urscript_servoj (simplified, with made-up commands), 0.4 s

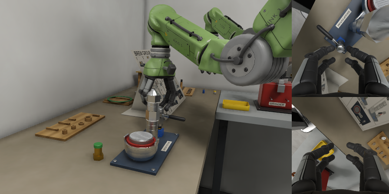R joints 35 -18 74 62 107 162 98, 404 -424 170, 0 0 -100, 90 -43 0, 31, tips 18 -23 146, 18 24 147, -18 24 147, -18 -24 147. L joints -19 -37 62 89 118 150 13, 362 98 101, 0 0 -100, 57 82 0, 28, tips 19 22 147, 18 -22 147, -18 -21 147, -18 21 146. Torso joints 800. Base. Camera -9 682 287, 57 -79 -22, -81 -59 3
right: servoj([0.6130, -0.3209, 1.2963, 1.0802, 1.8748, 2.8325, 1.7084])
right: rq_move(192)
right: set_thumb([0.018, -0.023, 0.146])
right: set_index([0.018, 0.024, 0.147])
right: set_middle([-0.018, 0.024, 0.147])
right: set_ring([-0.018, -0.024, 0.147])
left: servoj([-0.3388, -0.6392, 1.0765, 1.5461, 2.0638, 2.6171, 0.2287])
left: rq_move(199)
left: set_thumb([0.019, 0.022, 0.147])
left: set_index([0.018, -0.022, 0.147])
left: set_middle([-0.018, -0.021, 0.147])
left: set_ring([-0.018, 0.021, 0.146])
set_torso([0.800])
set_base([0.000, 0.000, 0.0000])

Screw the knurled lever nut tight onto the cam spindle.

right: servoj([0.6130, -0.3168, 1.2801, 1.0907, 1.8810, 2.8258, 1.7146])
right: set_thumb([0.018, -0.024, 0.146])
right: set_middle([-0.018, 0.023, 0.147])
left: servoj([-0.3206, -0.6176, 1.0433, 1.5597, 2.0551, 2.6273, 0.5246])
set_torso([0.802])
set_base([0.000, 0.000, -0.0001])
